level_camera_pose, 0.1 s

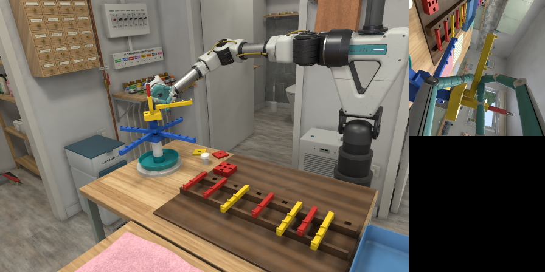R -153 260 953, 28 5 -96, -21 -97 -11, 9, tips 0 -11 198, 7 8 197, 0 10 195. Base. Camera 1339, -3 38 93, 100 7 0
R462565488528505404479403489009t500500500i500500500m500500500 B500500500

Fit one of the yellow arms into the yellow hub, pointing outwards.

R462568488528505404479403489025t501525489i473484486m519480488
